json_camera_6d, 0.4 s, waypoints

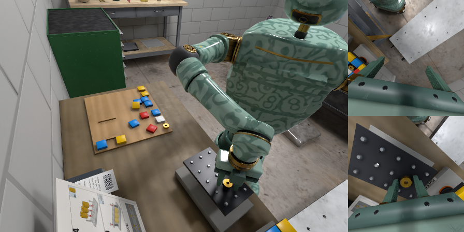R 161 202 551, -7 74 67, 97 22 -14, 39. L 583 212 381, -7 74 67, 91 32 -25, 110. Base. Camera 625, 7 -74 -67
{"right": {"position": [0.161, 0.202, 0.551], "rotation": [0.248, -0.636, 0.731, 0.966, 0.220, -0.137], "gripper": 0.039}, "left": {"position": [0.583, 0.212, 0.381], "rotation": [0.400, -0.590, 0.702, 0.914, 0.317, -0.254], "gripper": 0.110}, "base": [0.000, 0.000, 0.000]}

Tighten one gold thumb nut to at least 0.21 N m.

{"right": {"position": [0.163, 0.202, 0.551], "rotation": [-0.593, -0.570, 0.568, 0.802, -0.353, 0.482], "gripper": 0.039}, "left": {"position": [0.583, 0.212, 0.381], "rotation": [0.400, -0.590, 0.701, 0.914, 0.317, -0.255], "gripper": 0.110}, "base": [0.000, 0.000, 0.000]}
